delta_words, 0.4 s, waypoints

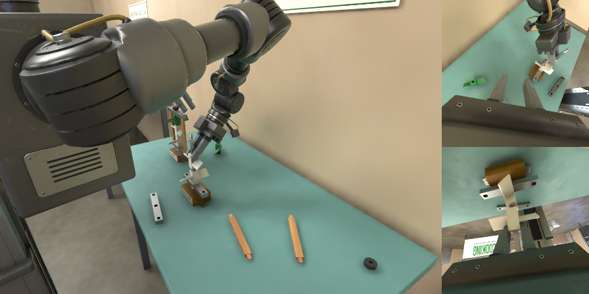R -98 368 723, -57 74 -35, 52 0 -85, 22. L -129 275 925, 54 74 -39, -58 0 -81, 34. Base. Camera 531, -1 43 90, 100 2 0

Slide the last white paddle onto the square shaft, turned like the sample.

R down 10 tipaway 0 close 4 L right 0 tipaway 0 B500500500
